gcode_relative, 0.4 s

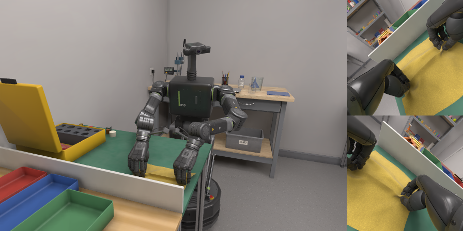R 742 -49 795, 5 7 -100, 100 6 5, 0, tips 15 41 123, 20 55 125, 4 56 124, -13 52 122, -27 53 110. L 744 111 796, 3 -8 -100, -97 25 -5, 0, tips 14 -35 124, 17 -48 125, 3 -45 124, -13 -47 122, -28 -49 110. Base. Camera 1499 307 1307, -92 -27 -29, -29 96 2

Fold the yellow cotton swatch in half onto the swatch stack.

T1 G91 G1 X-0.4 Y-0.3 Z14.4
T2 G91 G1 X0.7 Y0.0 Z13.2
